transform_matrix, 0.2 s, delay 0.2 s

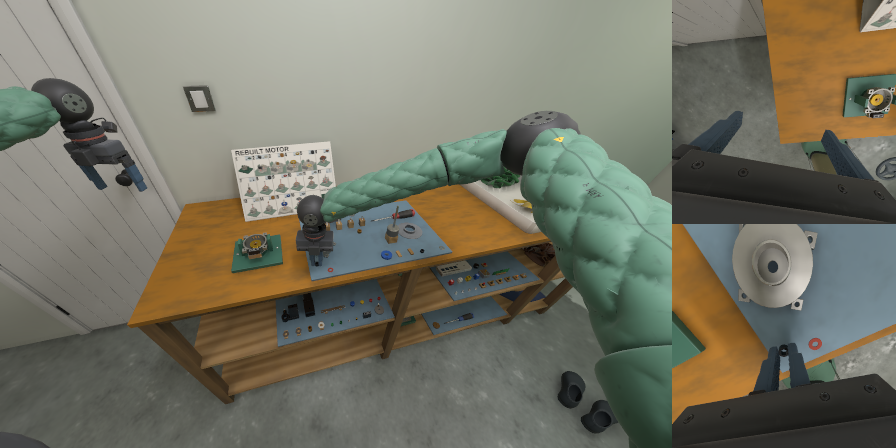R 647 112 890, 0 0 -100, 6 -100 0, 13. L 657 652 1148, 0 0 -100, 0 -100 0, 110. Camera 149 13 1460, 78 6 -63, 7 -100 0
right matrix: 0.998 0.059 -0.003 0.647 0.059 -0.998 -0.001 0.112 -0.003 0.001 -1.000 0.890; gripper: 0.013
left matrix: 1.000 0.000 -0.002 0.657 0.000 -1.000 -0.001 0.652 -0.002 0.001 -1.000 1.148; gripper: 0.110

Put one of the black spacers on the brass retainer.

right matrix: 0.997 0.059 -0.043 0.661 0.059 -0.998 -0.004 0.175 -0.043 0.002 -0.999 0.941; gripper: 0.008
left matrix: 1.000 0.000 -0.002 0.656 0.000 -1.000 0.000 0.652 -0.002 0.000 -1.000 1.149
